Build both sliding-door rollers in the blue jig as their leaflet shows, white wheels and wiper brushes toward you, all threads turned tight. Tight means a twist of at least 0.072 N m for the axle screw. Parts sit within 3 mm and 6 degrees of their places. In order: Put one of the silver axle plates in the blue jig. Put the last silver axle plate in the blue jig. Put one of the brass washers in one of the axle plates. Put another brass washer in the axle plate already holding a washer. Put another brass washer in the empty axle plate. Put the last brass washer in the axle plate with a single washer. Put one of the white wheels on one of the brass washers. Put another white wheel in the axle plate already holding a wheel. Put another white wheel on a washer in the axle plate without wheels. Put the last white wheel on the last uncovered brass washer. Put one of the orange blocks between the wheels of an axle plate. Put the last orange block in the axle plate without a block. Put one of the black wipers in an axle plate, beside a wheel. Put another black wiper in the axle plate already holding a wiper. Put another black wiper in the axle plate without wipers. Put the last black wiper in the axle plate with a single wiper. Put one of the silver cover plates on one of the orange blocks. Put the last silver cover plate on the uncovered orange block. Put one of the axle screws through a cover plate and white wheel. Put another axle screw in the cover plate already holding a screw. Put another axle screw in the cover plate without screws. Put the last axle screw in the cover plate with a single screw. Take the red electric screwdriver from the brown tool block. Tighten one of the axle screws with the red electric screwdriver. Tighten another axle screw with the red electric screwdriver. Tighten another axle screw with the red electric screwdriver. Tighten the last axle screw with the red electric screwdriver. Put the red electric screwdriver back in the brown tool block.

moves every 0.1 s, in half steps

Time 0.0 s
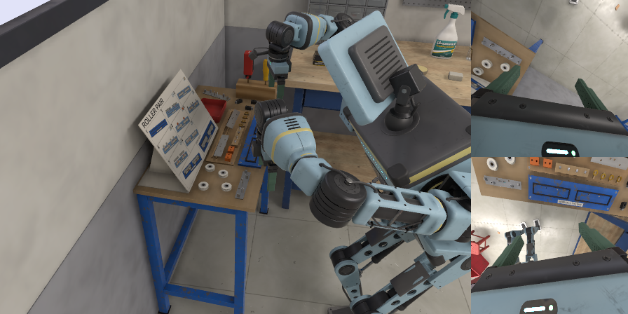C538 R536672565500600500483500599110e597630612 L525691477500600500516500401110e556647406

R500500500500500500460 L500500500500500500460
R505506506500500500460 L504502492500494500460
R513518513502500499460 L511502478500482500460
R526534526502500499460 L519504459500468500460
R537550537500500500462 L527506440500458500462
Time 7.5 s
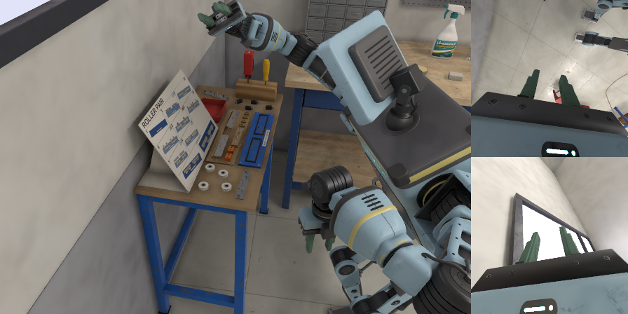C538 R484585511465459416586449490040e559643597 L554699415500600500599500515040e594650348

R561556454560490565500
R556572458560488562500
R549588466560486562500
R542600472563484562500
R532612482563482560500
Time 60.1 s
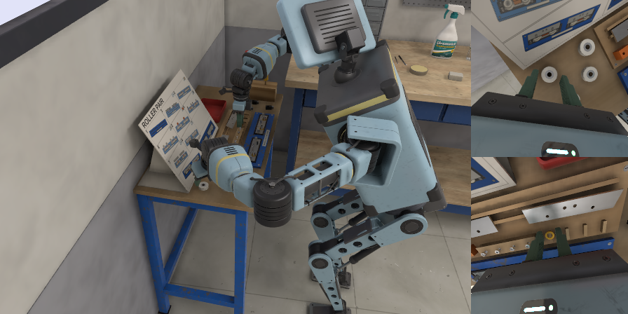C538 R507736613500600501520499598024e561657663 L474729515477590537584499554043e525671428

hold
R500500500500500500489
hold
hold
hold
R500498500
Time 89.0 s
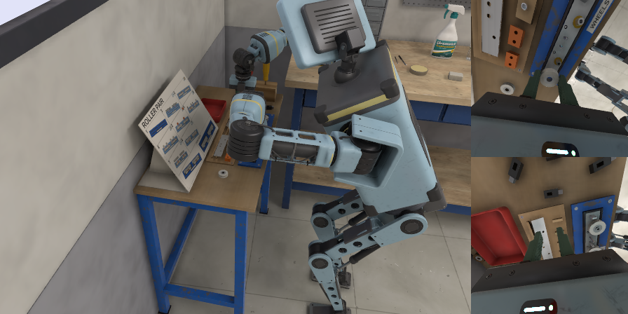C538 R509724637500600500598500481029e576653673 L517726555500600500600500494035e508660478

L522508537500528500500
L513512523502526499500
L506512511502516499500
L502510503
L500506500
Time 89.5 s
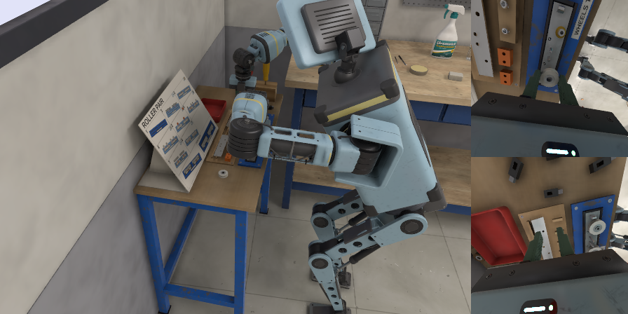C538 R509724637500600500598500481029e576653673 L520728560500600500598500479035e508662484

hold
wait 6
L503502500
L503506500
L503508500
L500508500
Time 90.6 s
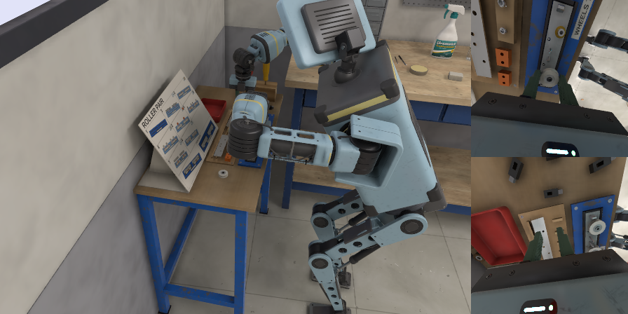C538 R509724637500600500598500481029e576653673 L520729560500600500598500480035e508663484

L500508500
L500508500
L501508502
L501508502
L500508500
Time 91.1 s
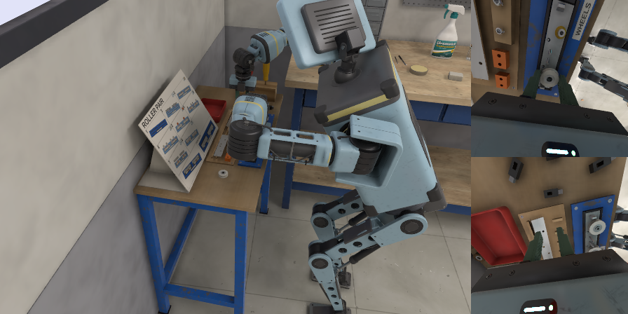C538 R509724637500600500598500481029e576653673 L520732560500600500598500480035e508664484

L500508500
L500508500
L500506500
hold
hold
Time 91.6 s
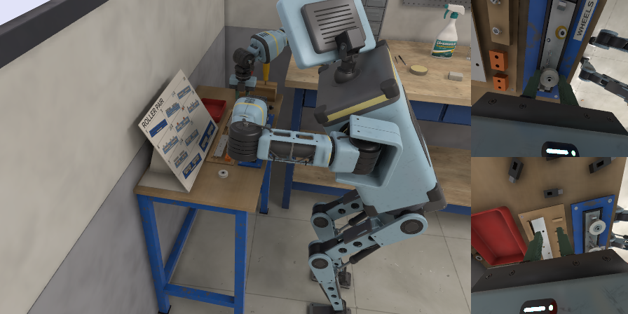C538 R509724637500600500598500481029e576653673 L520733560500600500598500480035e508665484

hold
L500500500500500500508
hold
hold
hold
L500494500
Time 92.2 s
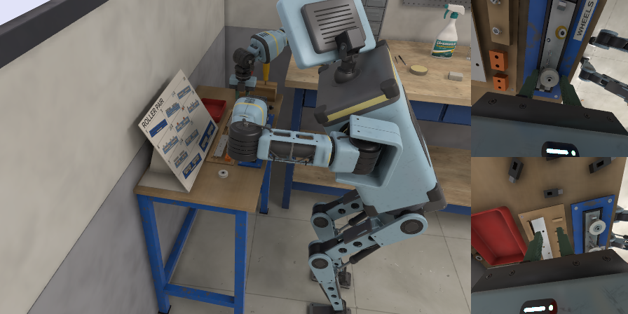C538 R509724637500600500598500481029e576653673 L520733560500600500598500480043e508665484

L499480498
L492470493500494500500
L482470484500484500500
L465480469500474500500
L446490451500472500500e501488450
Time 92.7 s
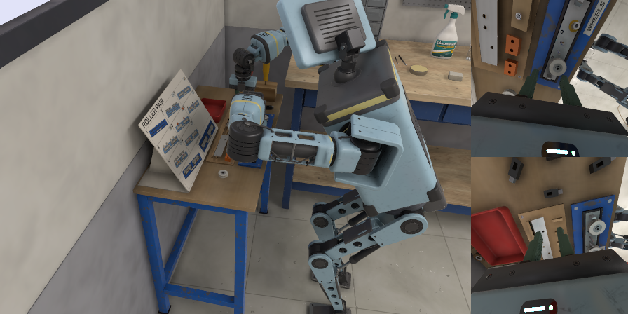C538 R509724637500600500598500481029e576653673 L515727555500600500600500493043e508662480

L429494437500472500500
L421498430500472500500
L421502430500472500500
L428502435498472501500
L444506450498472501500
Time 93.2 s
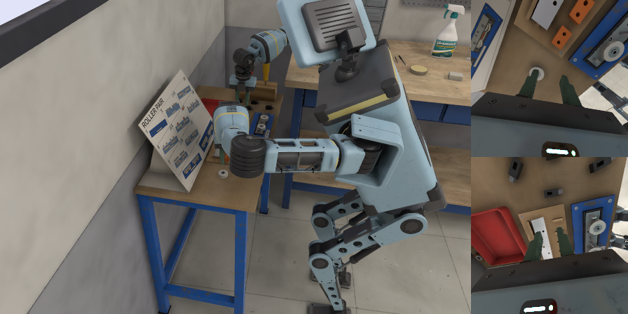C538 R509724637500600500598500481029e576652673 L495727537500600500598500519043e510662462

L460512466500472500500
L475516479500480500500
L488514489500490500500
L496510498
hold
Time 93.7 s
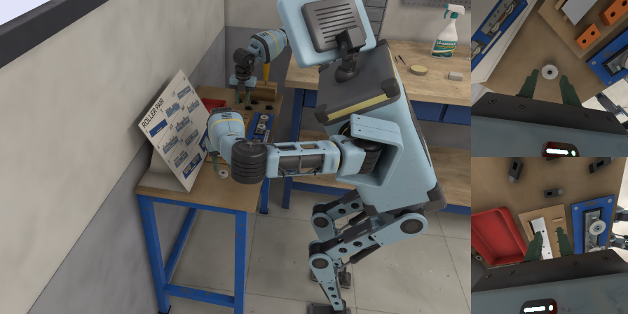C538 R509724637500600500598500481029e576652673 L491730533500600501595500531043e510664459

L500502500
hold
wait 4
L501510502
L503522500
L503528500
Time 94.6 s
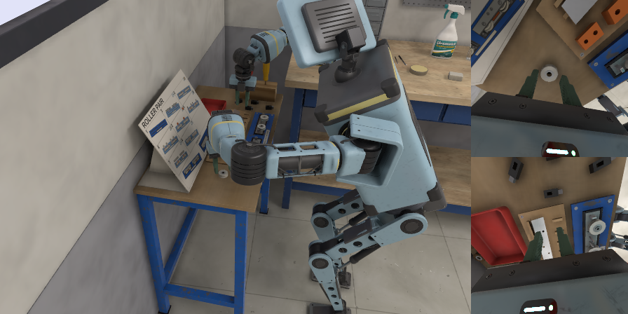C538 R509724637500600500598500481029e576652673 L491733533500600501595500531043e510665459

L500526500498500501500
L500520500
L500512500
hold
L500502500
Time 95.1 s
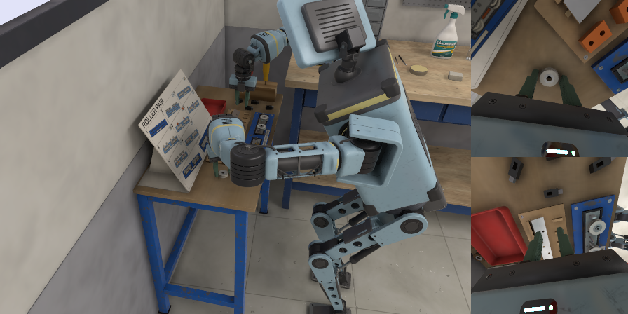C538 R509724637500600500598500481029e576652673 L491737533500600500595500531043e510667459

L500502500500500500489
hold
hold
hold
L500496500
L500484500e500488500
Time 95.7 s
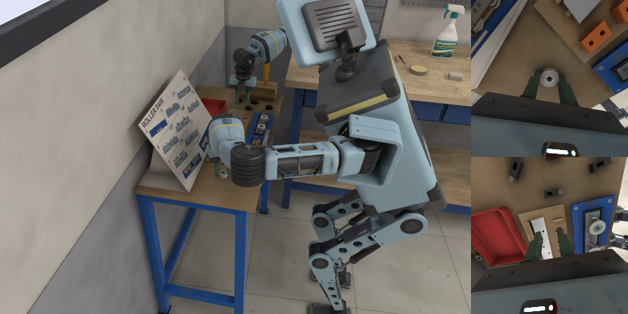C538 R509724637500600500598500481029e576652673 L491736533500600500595500531035e510667460

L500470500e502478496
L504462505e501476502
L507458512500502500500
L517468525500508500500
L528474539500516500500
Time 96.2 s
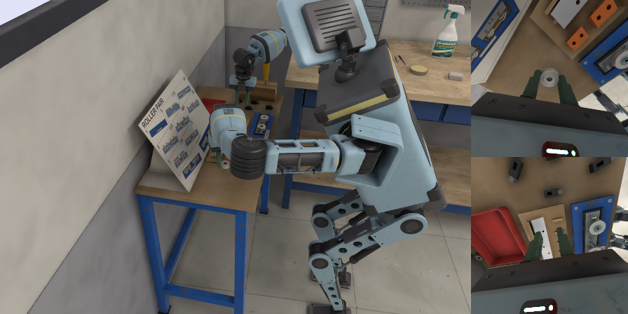C538 R509724637500600500598500481029e576652673 L493728536500600500596500528035e510662461

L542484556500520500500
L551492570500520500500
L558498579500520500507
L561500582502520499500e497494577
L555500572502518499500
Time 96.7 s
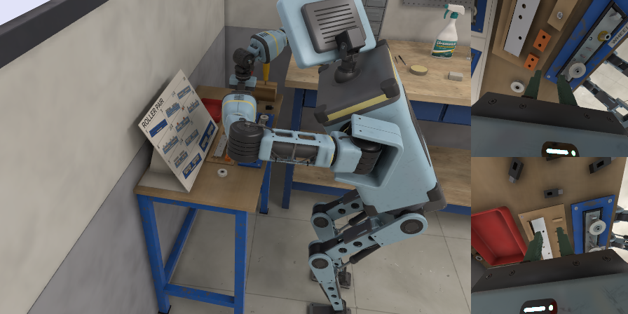C538 R509724637500600500598500481029e576653673 L508726556500600500600500508032e508661477

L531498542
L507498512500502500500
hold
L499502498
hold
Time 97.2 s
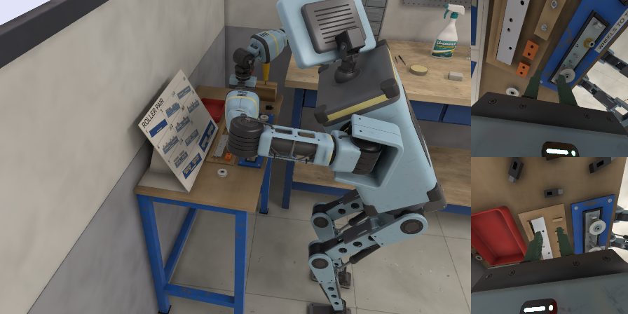C538 R509724637500600500598500481029e576653673 L510726560500600500600500506032e508660483

L499500498500500500512
L491498489500494500500
L481500477500488500500
L468502459500486500500
L456504445500486500500
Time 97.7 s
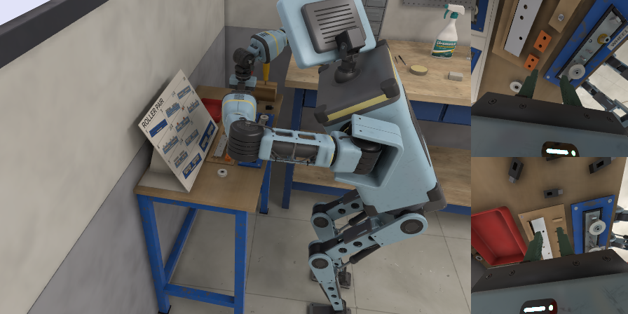C538 R509724637500600500598500481029e576653673 L505726553500600500599500514044e508660478

L448504434500488500500
L444504430500488500500
L449506436500486500500
L456510445500486500500
L470512463500486500500
